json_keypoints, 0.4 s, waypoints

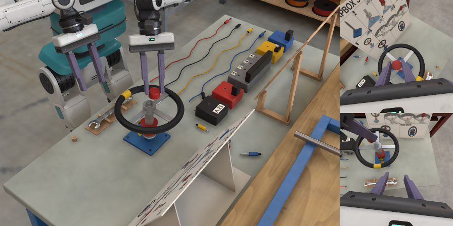R 403 -266 215, 42 -4 -91, -8 -100 0, 56. L 561 -155 218, 38 -27 -88, -58 -81 0, 35. Base. Camera 1226 -820 997, -49 54 -68, 72 69 3
{"right": {"points": [352.1, -261.1, 324.0, 405.8, -227.9, 215.1, 399.4, -303.3, 215.3]}, "left": {"points": [515.2, -122.0, 324.0, 544.8, -176.7, 217.8, 576.7, -132.3, 217.9]}, "base": [0.0, 0.0, 0.000]}

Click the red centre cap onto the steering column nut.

{"right": {"points": [352.3, -261.1, 323.8, 405.9, -227.8, 214.9, 399.6, -303.2, 215.0]}, "left": {"points": [506.7, -134.0, 309.0, 545.9, -176.5, 203.3, 558.1, -160.3, 203.3]}}
